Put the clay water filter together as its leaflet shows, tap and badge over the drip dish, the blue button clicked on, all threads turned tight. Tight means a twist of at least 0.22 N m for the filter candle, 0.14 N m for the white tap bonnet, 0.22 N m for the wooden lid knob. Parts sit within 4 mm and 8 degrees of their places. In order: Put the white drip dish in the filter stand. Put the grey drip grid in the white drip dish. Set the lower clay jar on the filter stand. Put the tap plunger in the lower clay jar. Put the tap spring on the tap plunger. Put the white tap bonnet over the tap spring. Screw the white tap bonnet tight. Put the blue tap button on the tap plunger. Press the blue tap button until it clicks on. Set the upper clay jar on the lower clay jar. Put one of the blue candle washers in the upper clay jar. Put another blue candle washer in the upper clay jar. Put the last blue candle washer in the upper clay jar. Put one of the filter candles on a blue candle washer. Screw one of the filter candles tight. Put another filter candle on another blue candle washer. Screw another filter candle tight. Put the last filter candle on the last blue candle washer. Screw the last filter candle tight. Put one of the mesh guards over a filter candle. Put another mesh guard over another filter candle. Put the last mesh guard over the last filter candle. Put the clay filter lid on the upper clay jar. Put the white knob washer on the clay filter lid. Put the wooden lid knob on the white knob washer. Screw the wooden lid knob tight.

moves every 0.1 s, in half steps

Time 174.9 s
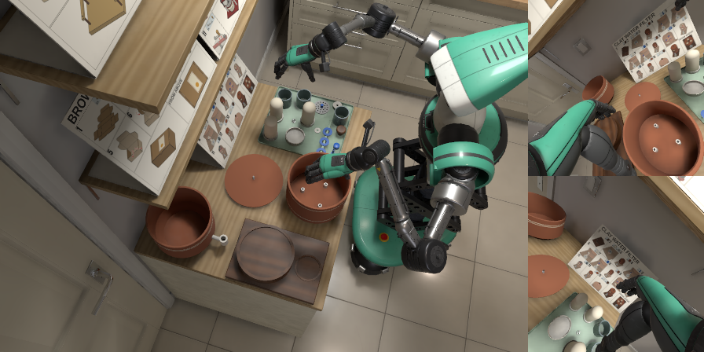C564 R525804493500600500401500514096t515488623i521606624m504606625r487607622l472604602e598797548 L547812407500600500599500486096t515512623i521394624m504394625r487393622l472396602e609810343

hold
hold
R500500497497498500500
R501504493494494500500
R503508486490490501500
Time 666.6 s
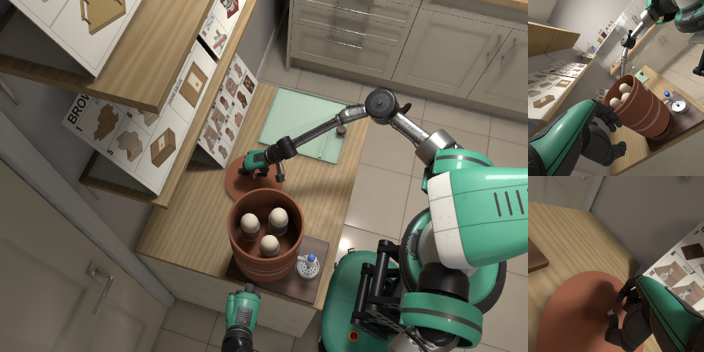C564 R488876437494600500400494504013t517527606i518566608m507544574r490540566l478540559e589791453 L487788306489595529475525407024t515473624i523433625m506434625r490460566l478460559e544798247

R499524501t500503500i500497500
R500514500t500505500i500495500
R500506500i501495500
Ri501495500
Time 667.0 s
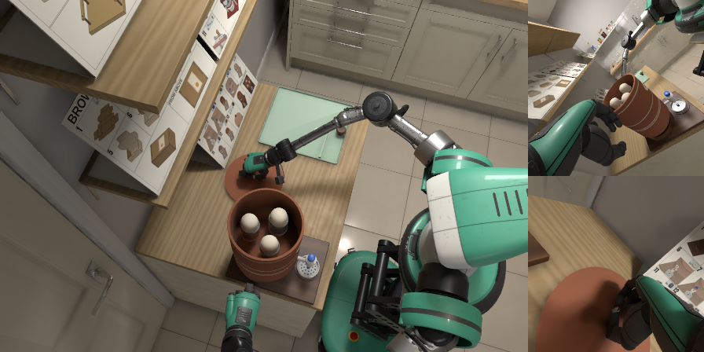C564 R487879437494600500400494504008t517531606i518562608m507544574r490540566l478540559e588793453 L487788306489595529475525407024t515473624i523433625m506434625r490460566l478460559e544798247

Rt501502500i501495500
Ri500495500
Rt500503500i500495500
Rt500503500i501495500
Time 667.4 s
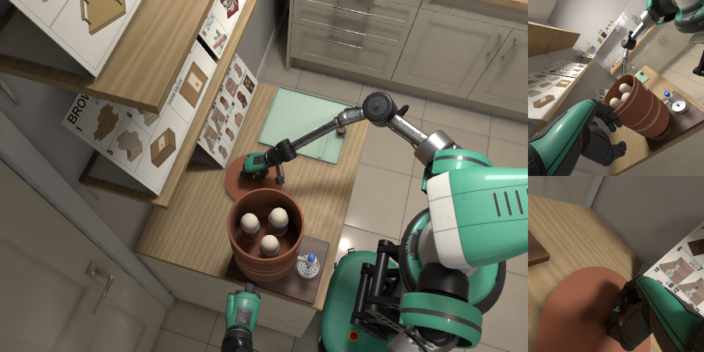C564 R487880437493600500400494504001t518534606i519556608m507544574r490540566l478540559e588793453 L487788306489595529475525407024t515473624i523433625m506434625r490460566l478460559e544798247

Rt500504500i501495500
Rt500501499i500497498
Rt501508495i501492494m500500498r500500498l501500499
Rt502514491i503486489m500500497r500500497l501500497
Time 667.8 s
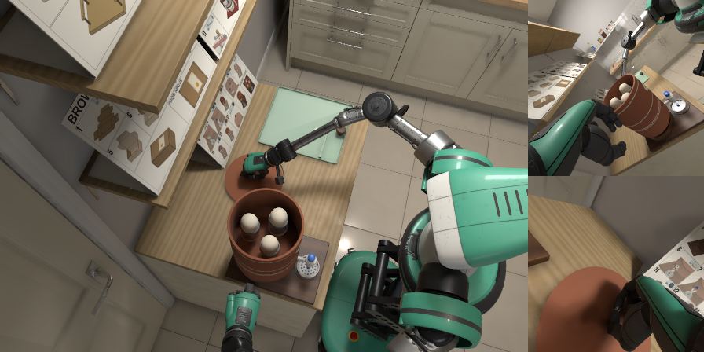C564 R487880437494600500400494504000t518536606i519553608m507544573r490540565l479540559e588793453 L487788306489595529475525407024t515473624i523433625m506434625r490460566l478460559e544798247

Rt502516490i504485489m500500497
Rt502517490i504483489m500500497r500500497
Rm500500497r500500497l500500498
Rm500500497l500500498
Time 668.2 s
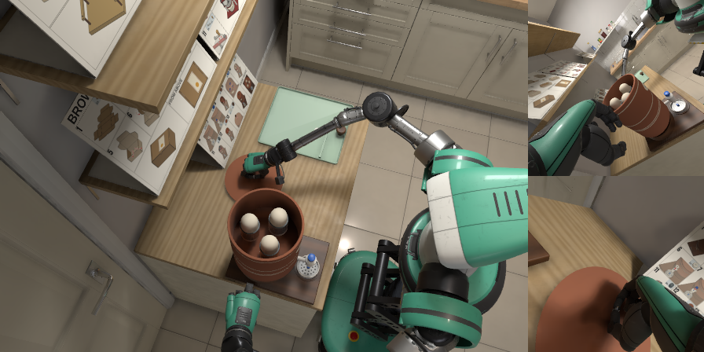C564 R487879437493600500400493504000t518536606i519553608m507544569r490540562l479540556e588793453 L487788306489595529475525407024t515473624i523433625m506434625r490460566l478460559e544798247

R503496500i504483488m500500497r500500497l500501498
R503492500
R500484500m500500497r500501497l500501498
R500474500
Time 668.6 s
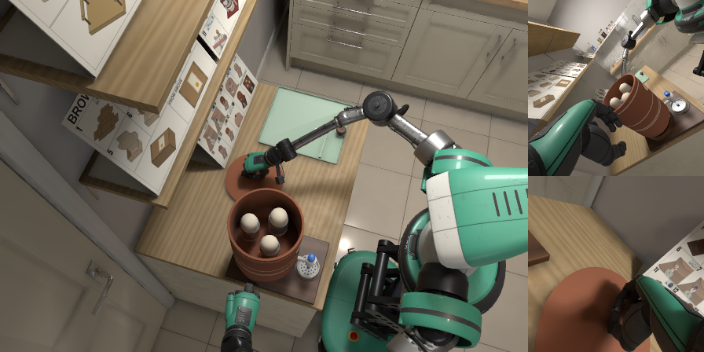C564 R488879437494600500400494504000t518536607i519553609m507544565r490541558l479541553e588793453 L487788306489595529475525407024t515473624i523433625m506434625r490460566l478460559e544798247

R499452499t502518489m500500497r500501498l500501498
R501434499
R500410497
R501402499i504483486m500501499r499501499l500500499e518454513
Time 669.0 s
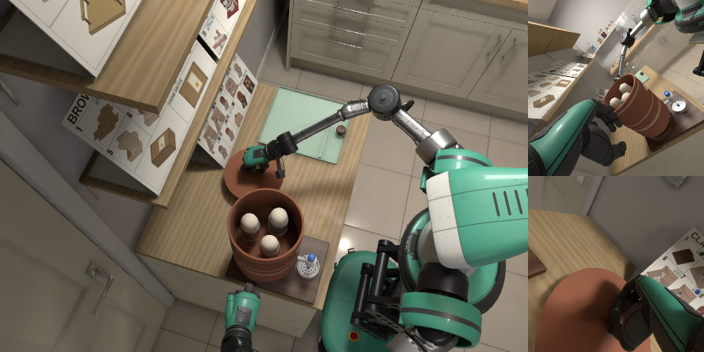C564 R488868437493600500400493504000t517536607i519553609m507544563r490541557l478542552e591788455 L487788306489595529475525407024t515473624i523433625m506434625r490460566l478460559e544798247

R500396497500500500500e516454510
R501400499e517456508
R501400499r500501499e511462506
R500400500e513464504
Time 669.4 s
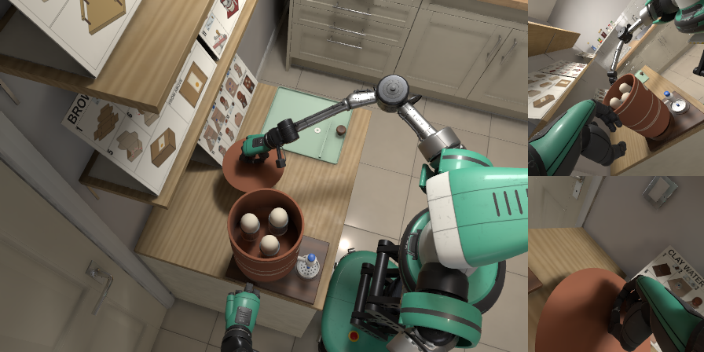C564 R488846437493600500400493504000t517536607i519553609m507545563r490542556l478542551e595779457 L487788306489595529475525407024t515473624i523433625m506434625r490460566l478460559e544798247

R501398499e511468503
R501400499e511466500
R501400499e510466499
R501402499e508470497
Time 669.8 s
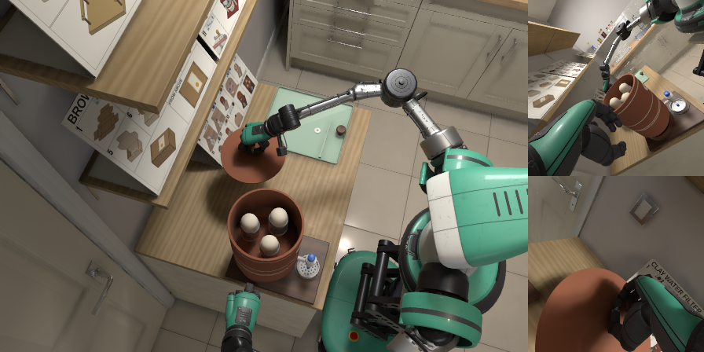C564 R488830437494600500400494504000t517536607i519553609m507545563r490543556l478542551e597772457 L487788306489595529475525407024t515473624i523433625m506434625r490460566l478460559e544798247

R499398499e506468494
R500400500e504470493
R501400499e501468490
R501398499e499466487
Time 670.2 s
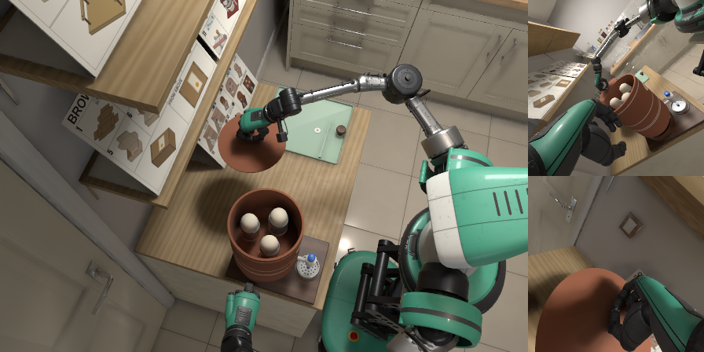C564 R487807437493600500400493504000t517536607i519553609m507545563r490543556l478542551e598766456 L487788306489595529475525407024t515473624i523433625m506434625r490460566l478460559e544798247

R501402493e496468484
R501402487e493468482
R501406473e489466477
R499410459e487466473
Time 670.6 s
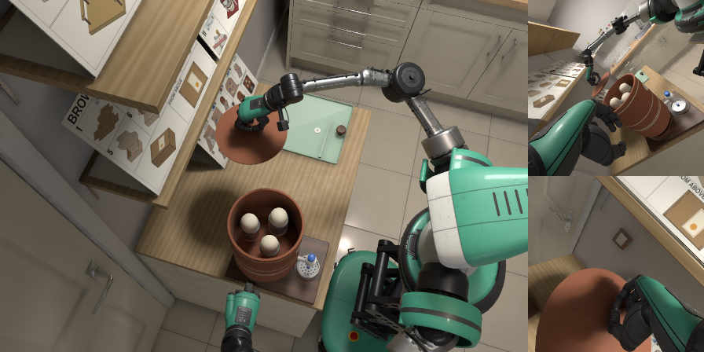C564 R487789434493600500400493504000t517536607i519553609m507545563r490543556l478542551e597760453 L487788306489595529475525407024t515473624i523433625m506434625r490460566l478460559e544798247

R500426441e484466470
R499440425e482468467
R499462414e482472467
R499476408e480480469
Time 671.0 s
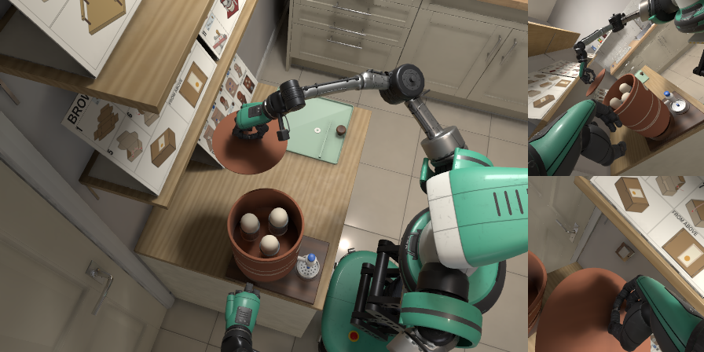C564 R487780418494600500400494504000t517536607i519553609m507545563r490543556l478542551e593753446 L487788306489595529475525407024t515473624i523433625m506434625r490460566l478460559e544798247

R500492407e480482469
R499498408e479484467
R499504408e479484465
R499506405e476486462
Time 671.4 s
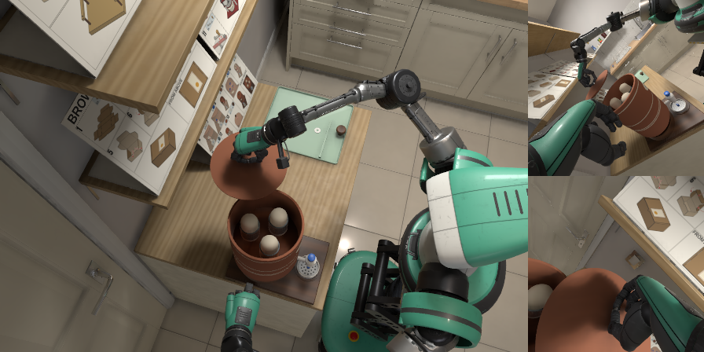C564 R486781399494600500400494504000t517536607i519553609m507545563r490543556l478542551e588750440 L487788306489595529475525407024t515473624i523433625m506434625r490460566l478460559e544798247

R499506405e476486459
R500508407e475490458
R500512415e476492459
R500516424e477494460
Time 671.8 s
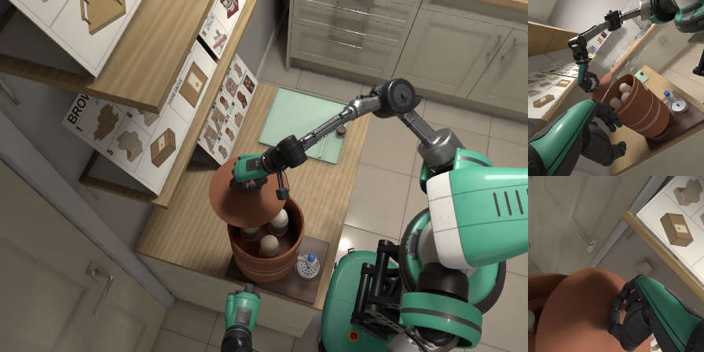C564 R486784381494600501400494504000t517536607i519553609m507545563r490543556l478542551e583748431 L487788306489595529475525407024t515473624i523433625m506434625r490460566l478460559e544798247

R500520446t504517489e484498473
R503522469e490504487
R501512490e499504499
R501500499
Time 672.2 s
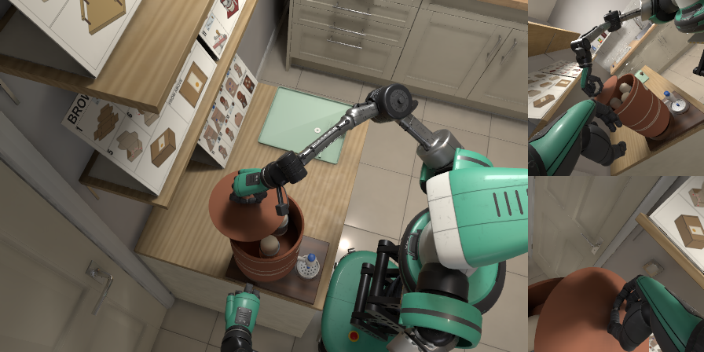C564 R486789375494600500400494504000t518536607i519553609m507545563r490543556l478542551e581748428 L487788306489595529475525407024t515473624i523433625m506434625r490460566l478460559e544798247

hold
hold
hold
hold
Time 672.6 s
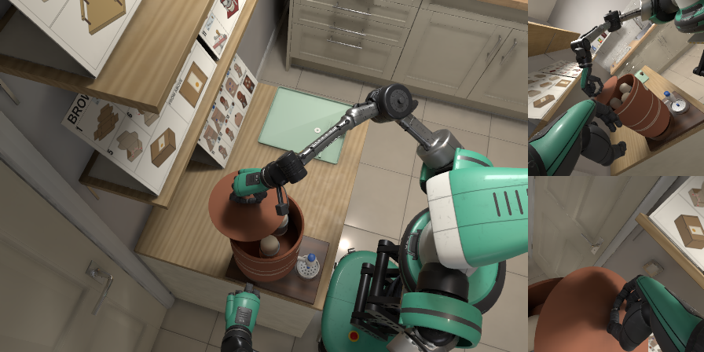C564 R486788375494600500400494504000t518536607i519553609m507545563r490543556l478542551e580748427 L487788306489595529475525407024t515473624i523433625m506434625r490460566l478460559e544798247

R503494500
hold
hold
hold
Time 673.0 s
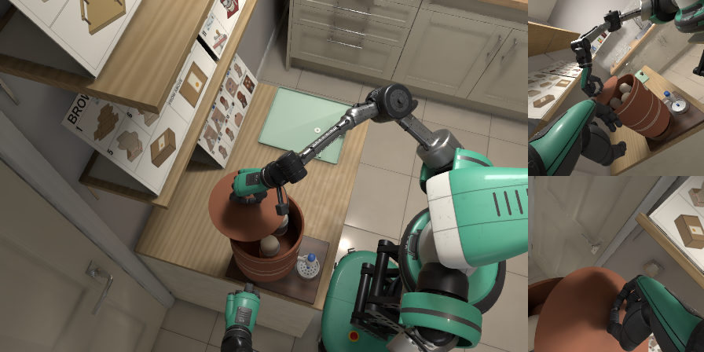C564 R486788375494600500400494504000t518536607i519553609m507545563r490543556l478542551e581748427 L487788306489595529475525407024t515473624i523433625m506434625r490460566l478460559e544798247

hold
R504492499
hold
hold
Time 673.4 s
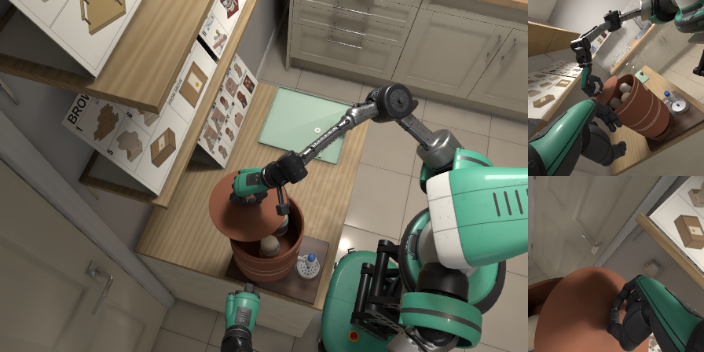C564 R486788375494600500400494504000t518536607i519553609m507545563r490543556l478542551e581748428 L487788306489595529475525407024t515473624i523433625m506434625r490460566l478460559e544798247

hold
R516496487
R530498476
R541498465
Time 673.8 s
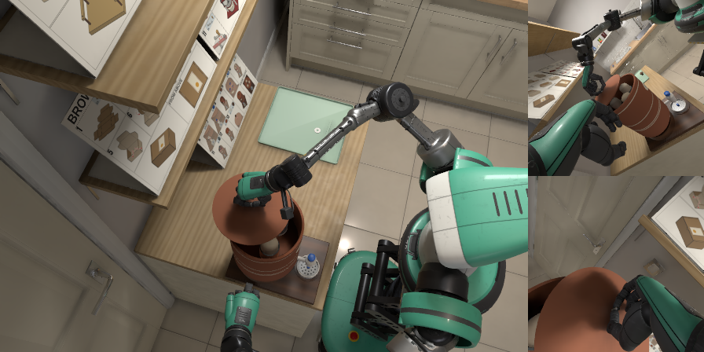C564 R489789372494600500400494504000t518536607i519553609m507545563r490543556l478542551e581747428 L487788306489595529475525407024t515473624i523433625m506434625r490460566l478460559e544798247

R542498463
R542500463e511484497
R538502467e511482494
R528508477
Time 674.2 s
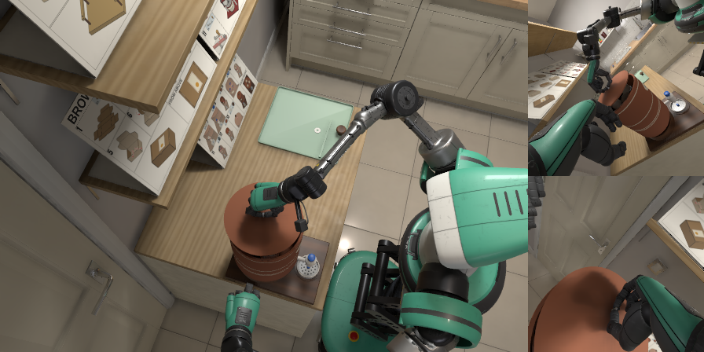C564 R497790365494600500400494504000t519536607i519553609m507545563r490543556l478542551e583745427 L487788306489595529475525407024t515473624i523433625m506434625r490460566l478460559e544798247

R517512486
R508508494
hold
hold
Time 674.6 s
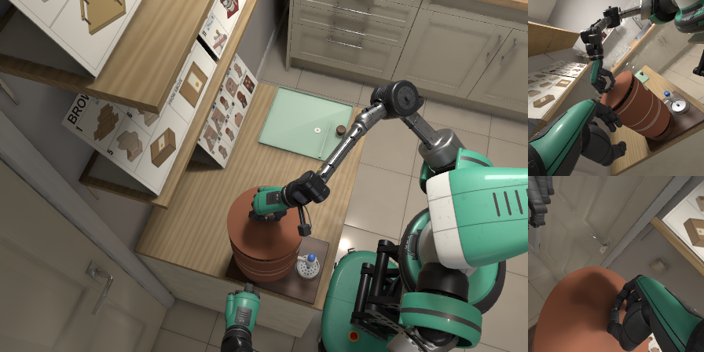C564 R499792364494600500400494504000t519536607i519553609m507545563r490543556l478542551e584744427 L487788306489595529475525407024t515473624i523433625m506434625r490460566l478460559e544798247

hold
hold
R501498499
R501504499
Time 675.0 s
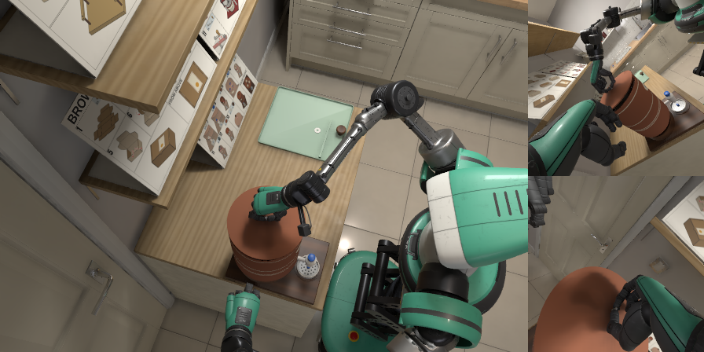C564 R499793364494600500400494504000t519536607i519553609m507545563r490543556l478542551e583744427 L487788306489595529475525407024t515473624i523433625m506434625r490460566l478460559e544798247

R503506500
R501506501
R501504501
R503504500
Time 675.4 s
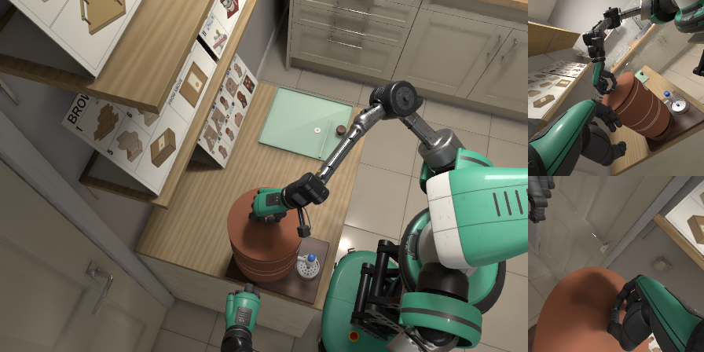C564 R499795364494600500400494504000t519536607i519553609m507545563r490543556l478542551e583745428 L487788306489595529475525407024t515473624i523433625m506434625r490460566l478460559e544798247

R503504500
R503506500
R503506500
R503494500500500500500
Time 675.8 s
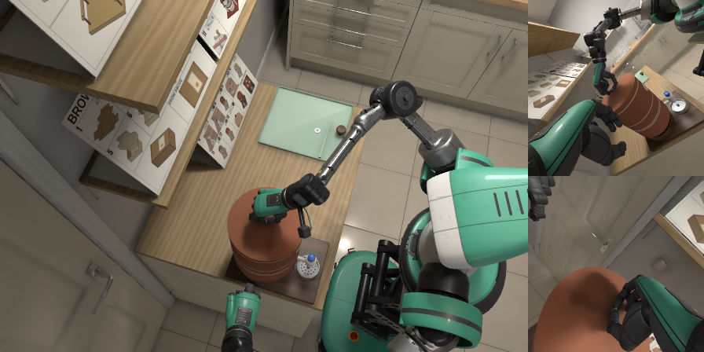C564 R499796364493600500400493504000t519536607i519553609m507545563r490543556l478542551e583746428 L487788306489595529475525407024t515473624i523433625m506434625r490460566l478460559e544798247

R500494500
hold
hold
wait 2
Rt502517490i504484487
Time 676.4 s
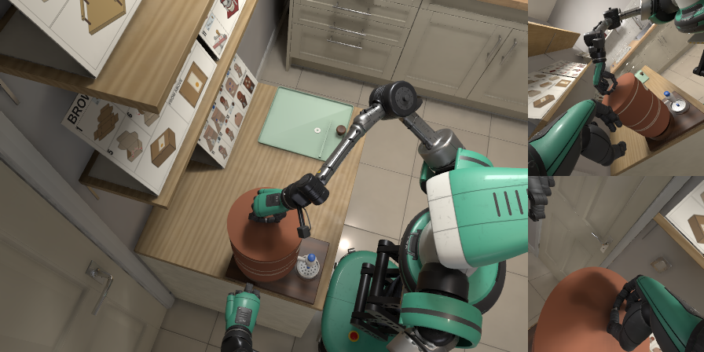C564 R498796364493600500400493504000t519535607i519553609m507545563r490543556l478542551e583746428 L487788306489595529475525407024t515473624i523433625m506434625r490460566l478460559e544798247

R503498500t501508496i502492495
R503498500500498500500t500499500i500499500
Ri499501500
R503498500500502500500t500498500i497502500
